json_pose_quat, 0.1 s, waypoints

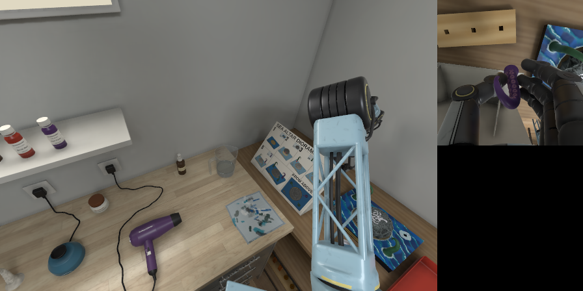R 804 -214 190, 1 0 -100, -69 -72 -1, 14, tips 0 -16 176, 30 27 178, 0 21 177, -30 27 178. Base. Camera 22 222 896, 73 17 -66, 23 -97 0
{"arm": {"position": [0.804, -0.214, 0.190], "rotation": [0.003, -0.928, 0.372, -0.002], "gripper": 0.014, "thumb": [0.000, -0.016, 0.176], "index": [0.030, 0.027, 0.178], "middle": [0.000, 0.021, 0.177], "ring": [-0.030, 0.027, 0.178]}, "base": [0.000, 0.000, 0.000]}

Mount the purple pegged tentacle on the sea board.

{"arm": {"position": [0.730, -0.267, 0.205], "rotation": [0.002, -0.973, 0.229, 0.003], "gripper": 0.001, "thumb": [0.000, -0.005, 0.171], "middle": [0.000, 0.005, 0.170]}}
